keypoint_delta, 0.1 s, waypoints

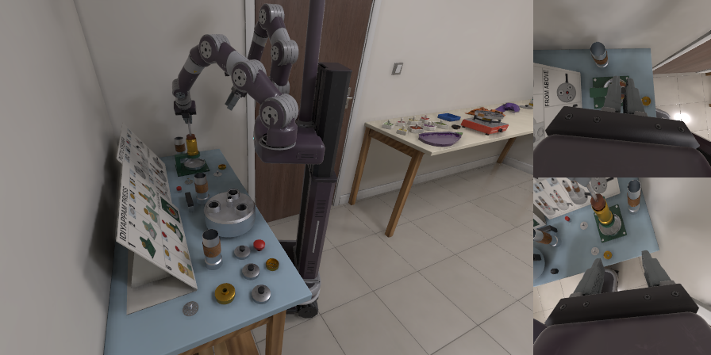R -191 371 1355, -53 83 -16, -28 1 96, 67. L -383 417 1237, -11 80 58, 98 0 19, 11. Base. Camera 690, 1 52 86, 100 -2 0

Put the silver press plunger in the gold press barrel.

R499500500502500501501500501 L500503499489501499511501503 B500500500
